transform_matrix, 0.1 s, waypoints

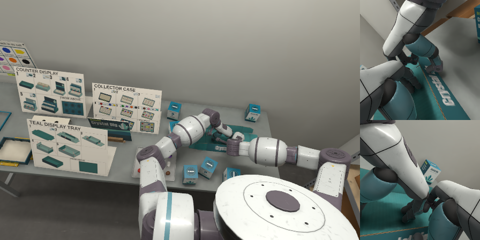R 640 -194 41, 13 -8 -99, 82 -56 16, 32, tips 23 22 136, 24 94 138, 8 54 93. L 675 -120 23, 1 -1 -100, 0 100 -1, 86, tips 21 -5 154, 30 -112 155, 6 -112 154. Base. Camera -90 224 1269, 58 -4 -81, 6 -99 9
right matrix: 0.564 0.815 0.133 0.640 0.826 -0.558 -0.081 -0.194 0.008 0.155 -0.988 0.041; gripper: 0.032; thumb: 0.023 0.022 0.136; index: 0.024 0.094 0.138; middle: 0.008 0.054 0.093
left matrix: -1.000 -0.001 0.008 0.675 -0.001 1.000 -0.006 -0.120 -0.008 -0.006 -1.000 0.023; gripper: 0.086; thumb: 0.021 -0.005 0.154; index: 0.030 -0.112 0.155; middle: 0.006 -0.112 0.154
base: 0.000 0.000 0.000

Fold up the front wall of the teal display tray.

right matrix: 0.569 0.812 0.132 0.645 0.823 -0.563 -0.080 -0.194 0.010 0.154 -0.988 0.038; gripper: 0.030; thumb: 0.026 0.023 0.136; index: 0.023 0.094 0.138
left matrix: -1.000 0.003 0.001 0.673 0.003 1.000 0.000 -0.118 -0.001 0.000 -1.000 0.003; gripper: 0.088; thumb: 0.022 -0.005 0.154; index: 0.030 -0.111 0.155; middle: 0.006 -0.117 0.156
